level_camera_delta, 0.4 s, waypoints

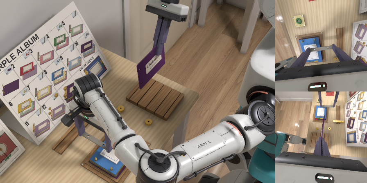R 66 887 899, -21 86 -47, -81 12 58, 3. L -131 1018 637, -1 100 0, -84 -1 55, 99. Base. Camera 1915, 0 77 63, 100 0 0

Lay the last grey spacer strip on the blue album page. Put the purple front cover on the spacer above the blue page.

R515503472479510474498 L530502444498500499491 B499500500
